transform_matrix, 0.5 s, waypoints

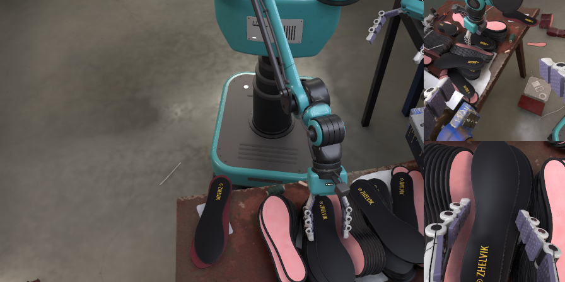R 788 192 67, 57 12 -81, 21 -98 0, 69. L 390 307 283, 74 -45 -50, -56 -82 -10, 116. Camera 1352 79 1219, -56 -15 -81, -16 98 -7
right matrix: 0.796 0.211 0.568 0.788 0.171 -0.978 0.124 0.192 0.581 -0.002 -0.814 0.067; gripper: 0.069
left matrix: 0.363 -0.562 0.743 0.390 -0.355 -0.821 -0.447 0.307 0.861 -0.101 -0.498 0.283; gripper: 0.116

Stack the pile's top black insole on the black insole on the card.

right matrix: 0.796 0.211 0.568 0.788 0.171 -0.977 0.124 0.191 0.581 -0.002 -0.814 0.067; gripper: 0.042
left matrix: 0.363 -0.562 0.743 0.390 -0.356 -0.821 -0.447 0.307 0.861 -0.102 -0.498 0.283
